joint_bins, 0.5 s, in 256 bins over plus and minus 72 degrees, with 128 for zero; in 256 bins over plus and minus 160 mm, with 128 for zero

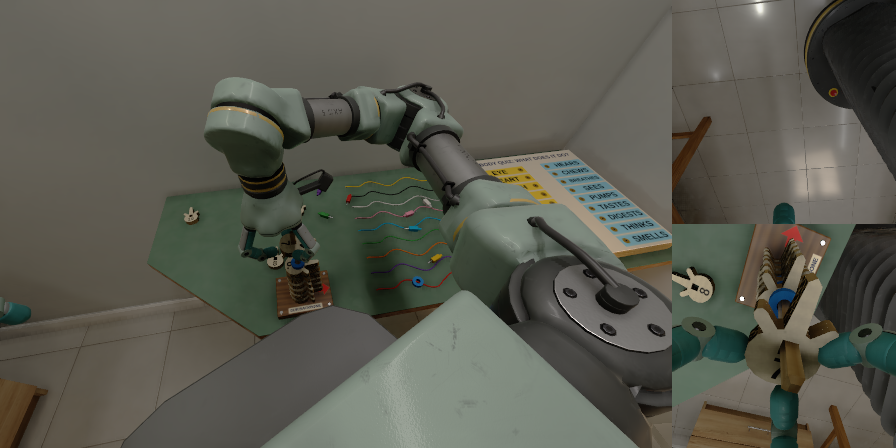R joints 82 32 -71 128 -134 135 79, 362 -121 200, -4 -1 -100, -83 55 3, 37, tips 0 -31 134, 24 16 133, -17 10 130. L joints 125 54 -94 126 -101 120 -58, 348 241 339, 0 0 -100, 0 -100 0, 142, tips 0 82 147, 71 -41 147, -71 -41 147. Torso joints 328. Base. Head -34 50. Camera 88 -42 598, 53 -36 -77, -56 -83 0

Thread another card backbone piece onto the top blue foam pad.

123 129 124 129 123 124 130 67 128 122 130 133 135 130 128 128 128 128 128 128 128 128 128 128 255 128 128 128 128 128 128 128 128 128 128 128 128 128 128 128
